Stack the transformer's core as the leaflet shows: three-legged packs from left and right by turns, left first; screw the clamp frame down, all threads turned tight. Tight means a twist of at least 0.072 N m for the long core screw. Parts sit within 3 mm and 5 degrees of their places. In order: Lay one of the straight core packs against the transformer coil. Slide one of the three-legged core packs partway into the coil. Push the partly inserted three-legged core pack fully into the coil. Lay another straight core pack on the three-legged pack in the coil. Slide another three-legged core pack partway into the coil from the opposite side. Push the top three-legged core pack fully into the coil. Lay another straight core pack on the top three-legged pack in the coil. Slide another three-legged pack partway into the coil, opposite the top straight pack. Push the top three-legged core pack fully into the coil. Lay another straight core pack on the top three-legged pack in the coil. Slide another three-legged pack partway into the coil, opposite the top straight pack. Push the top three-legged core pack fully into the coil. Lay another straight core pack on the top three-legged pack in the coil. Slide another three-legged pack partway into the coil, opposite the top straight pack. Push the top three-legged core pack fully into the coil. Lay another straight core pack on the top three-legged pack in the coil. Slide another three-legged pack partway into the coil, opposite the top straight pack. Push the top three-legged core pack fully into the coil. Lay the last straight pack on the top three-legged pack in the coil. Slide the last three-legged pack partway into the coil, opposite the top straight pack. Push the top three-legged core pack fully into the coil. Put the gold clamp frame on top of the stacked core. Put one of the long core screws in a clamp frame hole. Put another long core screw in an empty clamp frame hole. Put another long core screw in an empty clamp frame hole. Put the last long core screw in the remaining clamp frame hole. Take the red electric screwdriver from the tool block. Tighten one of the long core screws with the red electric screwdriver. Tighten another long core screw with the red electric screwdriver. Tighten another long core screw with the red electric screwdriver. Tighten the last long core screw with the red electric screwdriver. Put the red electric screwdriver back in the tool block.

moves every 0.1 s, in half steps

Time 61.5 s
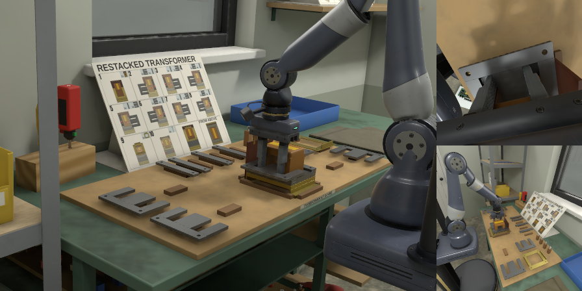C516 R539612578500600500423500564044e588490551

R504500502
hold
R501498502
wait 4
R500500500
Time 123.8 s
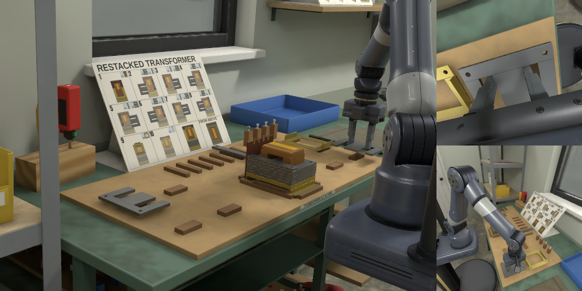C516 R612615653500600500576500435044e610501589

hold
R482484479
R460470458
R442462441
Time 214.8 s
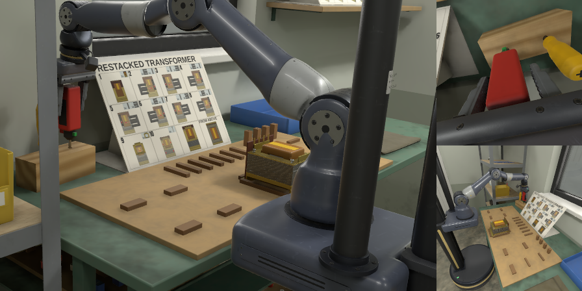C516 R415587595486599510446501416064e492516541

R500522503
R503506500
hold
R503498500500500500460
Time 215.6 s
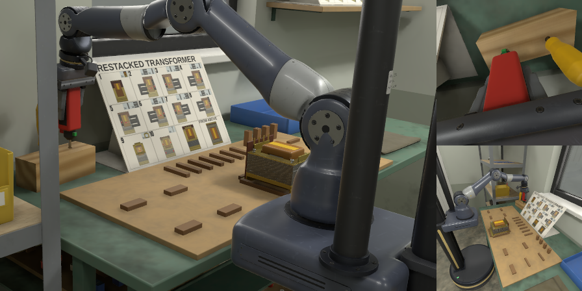C516 R414589595486599510446501416042e491518542

R503498500501500502490
R503494500500500500490
R501472502500500500490
R500446500
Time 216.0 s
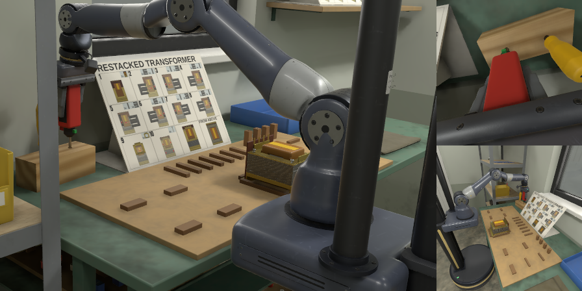C516 R414585595487599510446501416042e492517542

R502430499
R502428499
R502434499
R503450500
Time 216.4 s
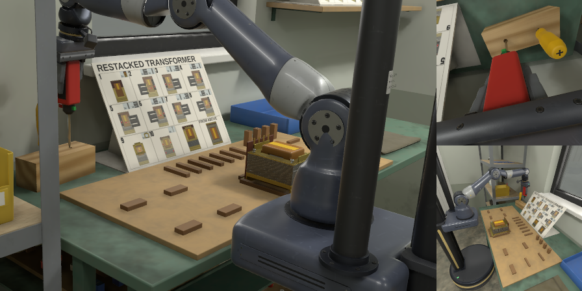C516 R414572595486599510446501416042e492515541

R503470500
hold
hold
hold
R533490496
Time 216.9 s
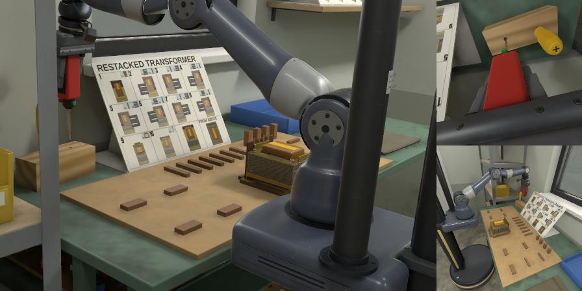C516 R414570595486599510446501416042e492516541

R566482494
R593474492
R603476492
R607474491
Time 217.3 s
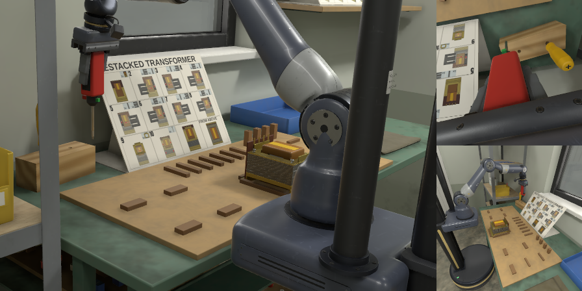C516 R432566593486598510446501416042e507496536

R607474491
R607474491
R606474492
R606474492
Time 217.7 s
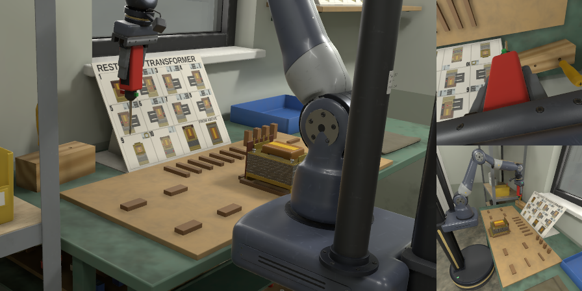C516 R455561591486598510446501416042e523483529

R606476492
R606476492
R604476490
R607476491
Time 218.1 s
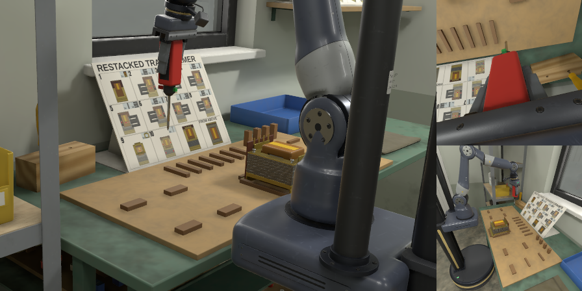C516 R478557589486598510446501416042e538475521

R606478492498500501500
R604480493
R605480495
R607482494
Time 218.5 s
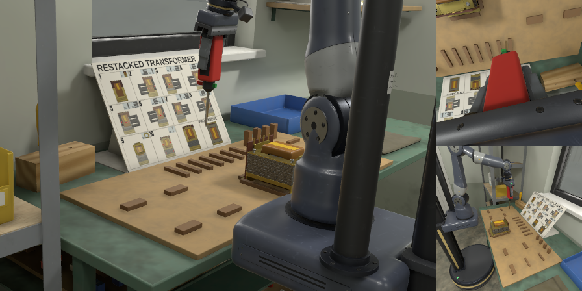C516 R502553588485598509446500416042e550471511

R605490495
R599512500
R586534506
R565544508
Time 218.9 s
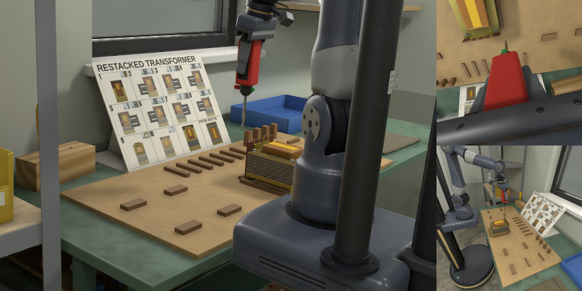C516 R523555587485598509446500416042e556470505

R539540509
R518522506
R505504503
hold
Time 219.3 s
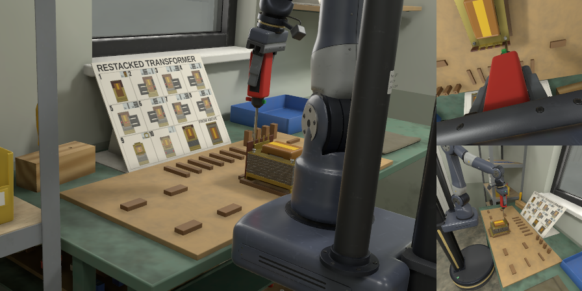C516 R528561588485599509446500416042e556471507

R500498500
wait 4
R500498500
hold
R500498500
R500498500
hold
hold
R503510497
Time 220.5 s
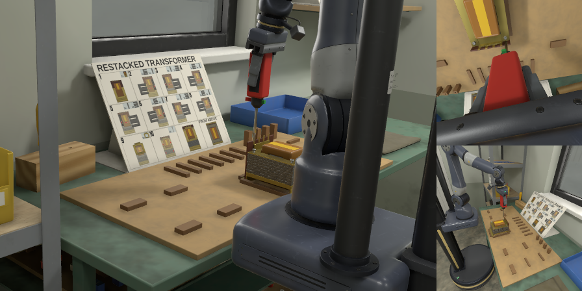C516 R528561588485599509446500416042e555471508

R507520496
R506514498
R502502499
hold
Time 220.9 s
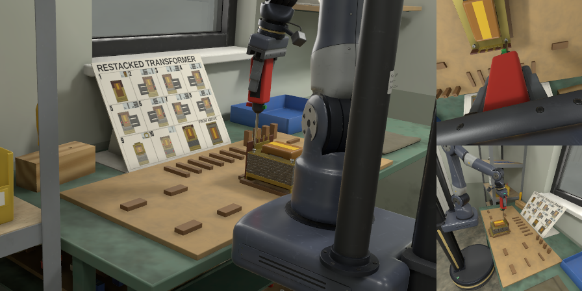C516 R529565588485599509446500416042e555471508

hold
hold
R500504500
R500510500
R502512499
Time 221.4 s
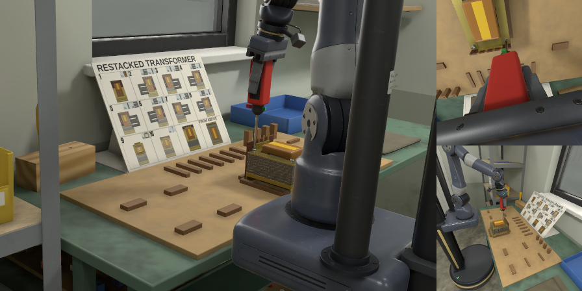C516 R529566588485599509446500416042e555471509

R502510499
R502512499
R502516499
hold
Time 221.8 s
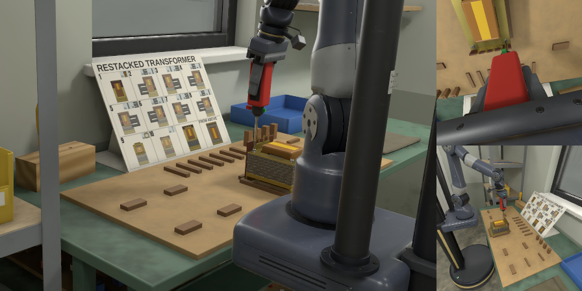C516 R529566588485598510446500416042e555471509

R502518499
hold
hold
R500518500
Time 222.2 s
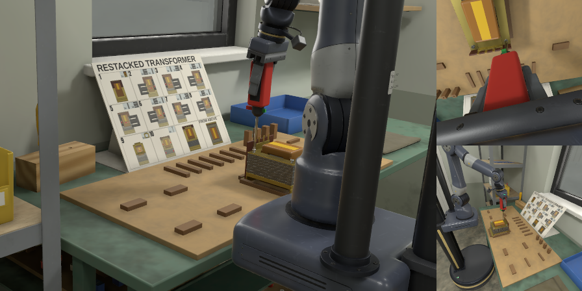C516 R529567588485598510446500416042e555471509

hold
hold
R502518499
hold
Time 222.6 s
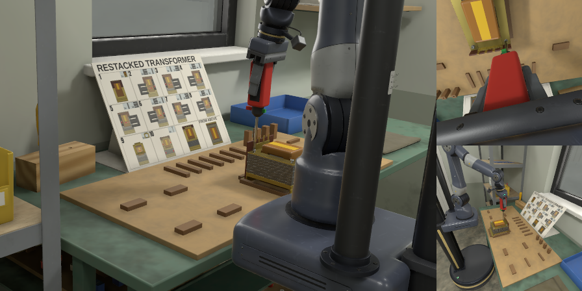C516 R529567588485598510446500416042e555471509

R502518499
R500518500
hold
R500518500
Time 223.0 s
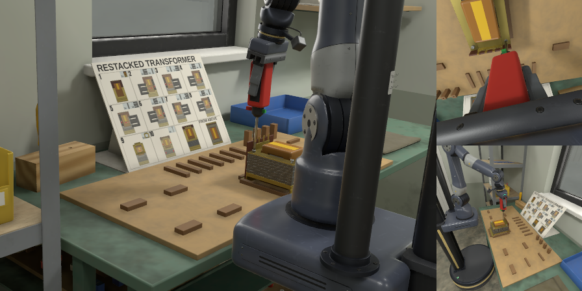C516 R529567588485598509446500416042e555471510

hold
R502518499
hold
R502518499
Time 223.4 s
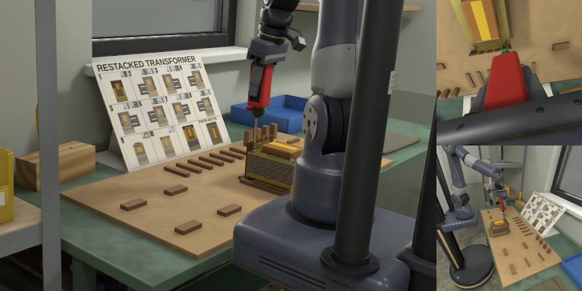C516 R529567588485598510446500416042e555471510

hold
R500518500
hold
R500520500
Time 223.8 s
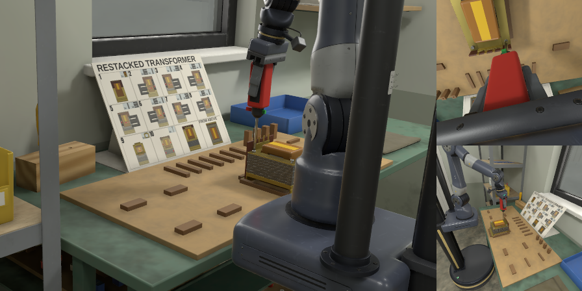C516 R529567588485598509446500416042e555471510

hold
R502518499
hold
R500518500
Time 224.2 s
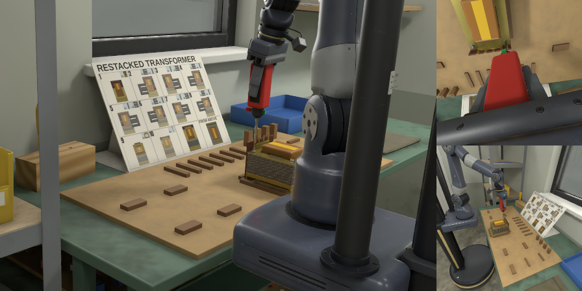C516 R529567588485598510448501414042e555471509

hold
hold
R500514500499500498500
R500508500499496498500
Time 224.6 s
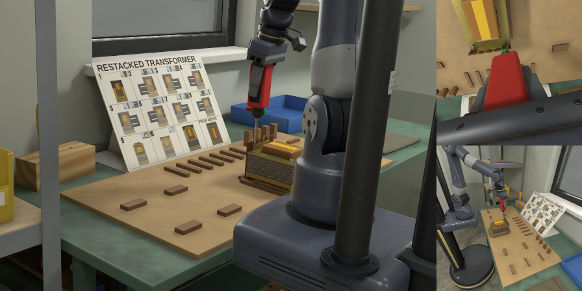C516 R529567588485598509449500414042e555471510

R500492500
R503476497
R514462486
R529462476
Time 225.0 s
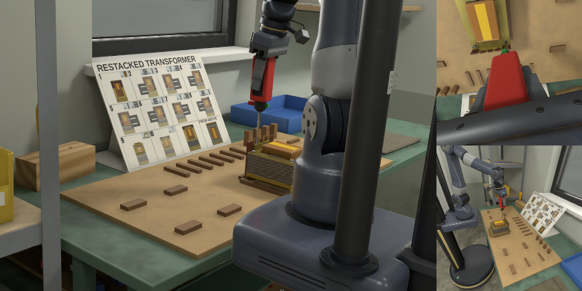C516 R531562586485599509449500414042e556471507

R553468482500502500500
R576476494
R588486505500502500500
R590494511500504500500
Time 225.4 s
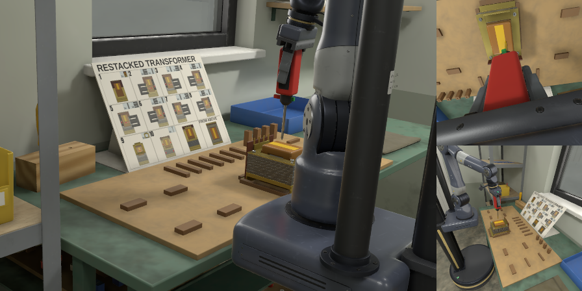C516 R547558585485598509448500415042e558470501

R590500511
R584506510
R560516509502502499500
R538522507
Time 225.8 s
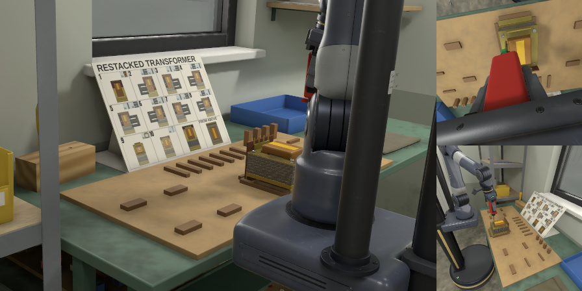C516 R563561587485598510447500415042e559470504

R517514504
R506504500
hold
hold
R500512500
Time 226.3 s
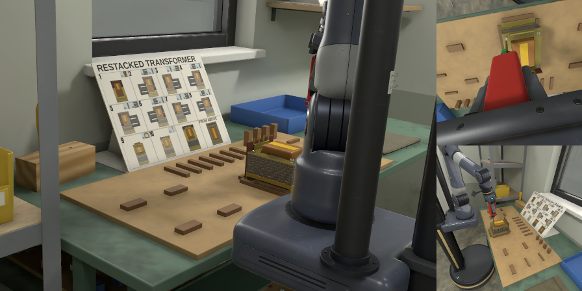C516 R564562587486598510447500415042e559470505

R502524499
R500518497
hold
R500498500499500498500
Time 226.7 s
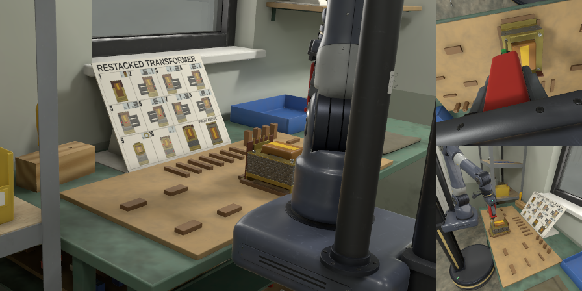C516 R564566587485598510447500416042e560471506

hold
hold
hold
R502502499
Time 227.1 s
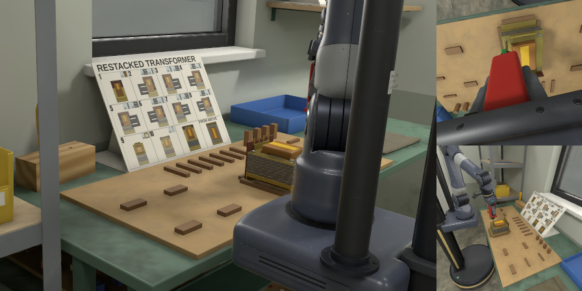C516 R564566587486599509447500415042e560471507

R500508500
R500512500
R502514499500500500500
R502516499
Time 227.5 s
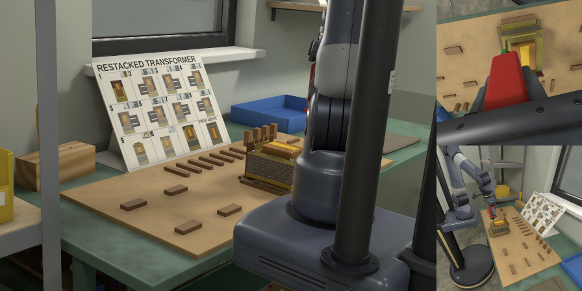C516 R564566587485598509446500416042e560470507

R499518498
hold
hold
R500518500
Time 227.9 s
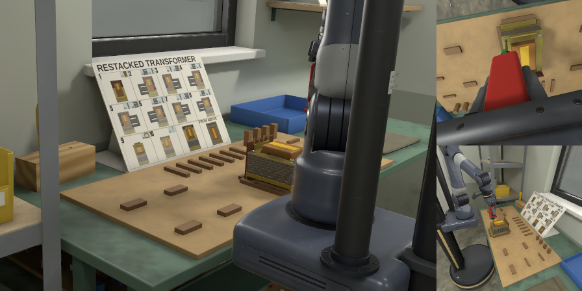C516 R564566587485598509446500416042e560471507

hold
hold
hold
R500518500
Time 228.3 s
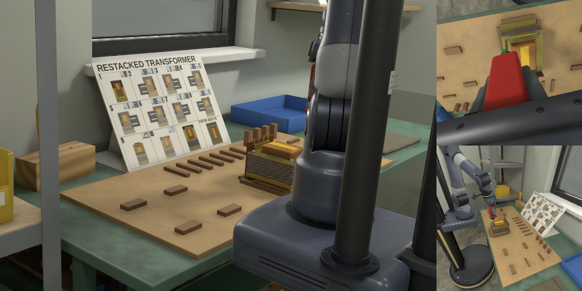C516 R564567587485598509446500416042e560471508

hold
R500516500
R499518498
hold
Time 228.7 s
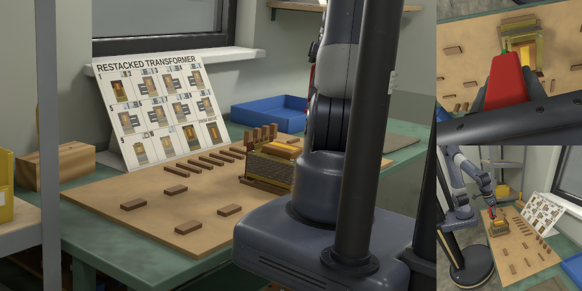C516 R564567587485598509446500416042e560471508

hold
R500518500
hold
hold
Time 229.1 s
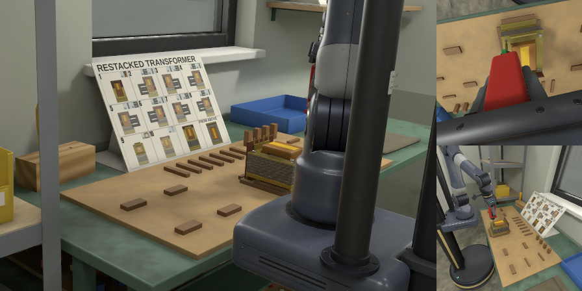C516 R564567587485598509446500416042e560471508

R500518500
R499520498
hold
R500518500
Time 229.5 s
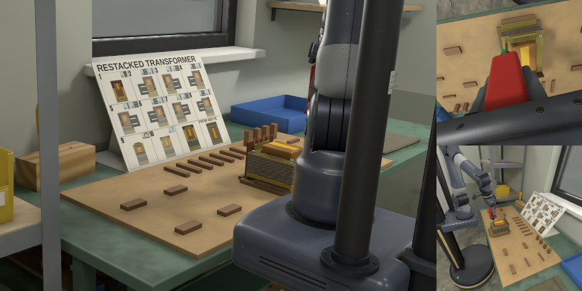C516 R564567587485598510446500416042e560471508

R500518500
hold
hold
R499518498
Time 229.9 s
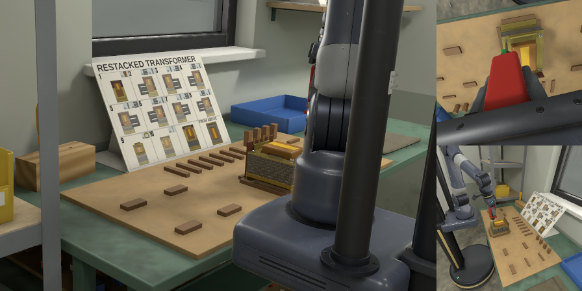C516 R564568587485598509446500416042e560471508

hold
R500518500
R500520500
hold
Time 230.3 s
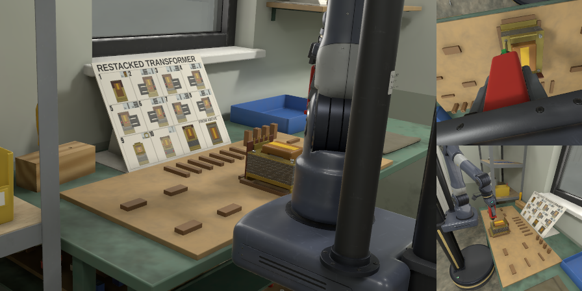C516 R564568587485598510448500414042e560471508

hold
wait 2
R500514500499502498500
R500508500499498498500
R500492500499496498500
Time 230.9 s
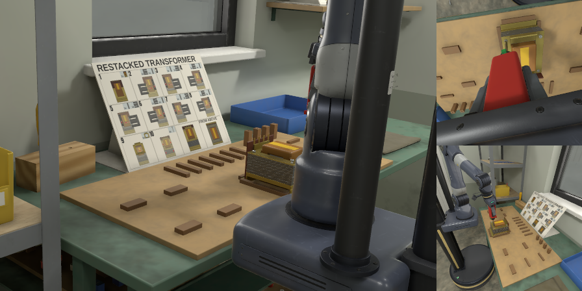C516 R564568587485598509449500414042e560471508

R497478503
R487474516
R473482533500502500500
R456488545500504500500
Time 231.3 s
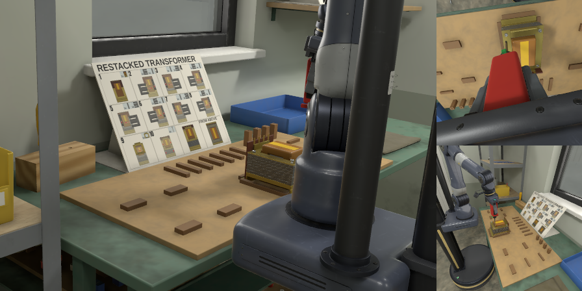C516 R561564590485599508449500414042e560471509

R442490552500504500500
R436492551
R439492549501502502500
R450494534501502502500
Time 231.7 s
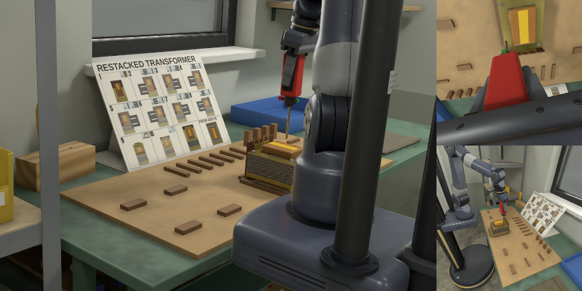C516 R548562602486599509447500415042e558473518

R464496520501502502500
R481498508
hold
hold
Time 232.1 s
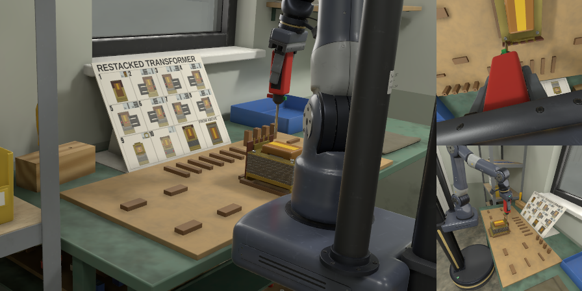C516 R543562605485598509447500416042e556473521

hold
hold
R502508499
R502518499
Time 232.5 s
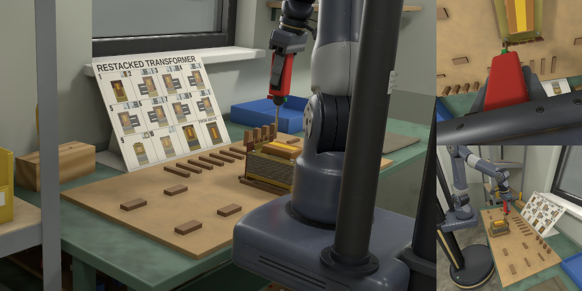C516 R543564605485598509447500416042e556473521

R502514499
R502504499499500498500
hold
hold
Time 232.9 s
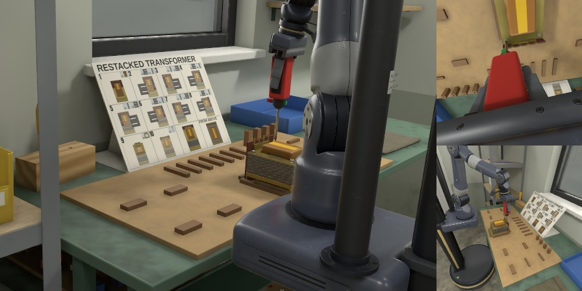C516 R543565605486599509446500416042e556474522

hold
R502504499
R502510499
R502512499
R502512499
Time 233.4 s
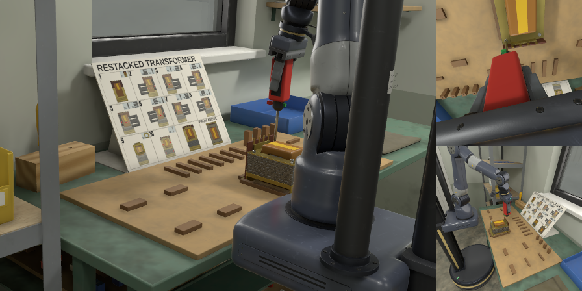C516 R543566605485598509447500416042e556474523

R500514497
R500516497
R502518499
hold
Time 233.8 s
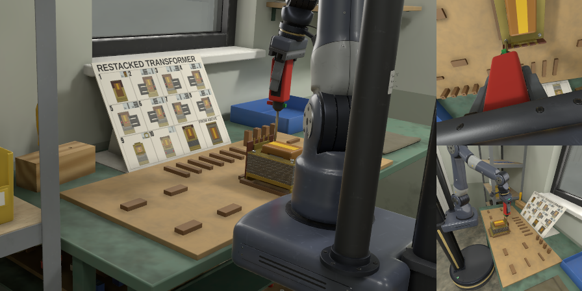C516 R543567605485598509447500415042e556474523

R502520499
hold
hold
hold
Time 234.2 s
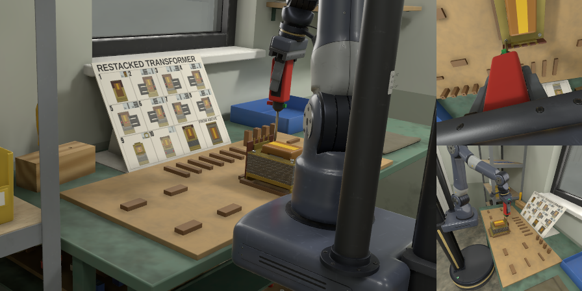C516 R543567605485598510447500415042e556474523

hold
hold
hold
R502520499
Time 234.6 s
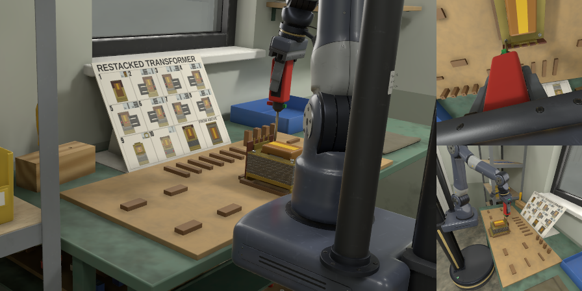C516 R543567605485598510447500415042e556474523

hold
hold
hold
hold
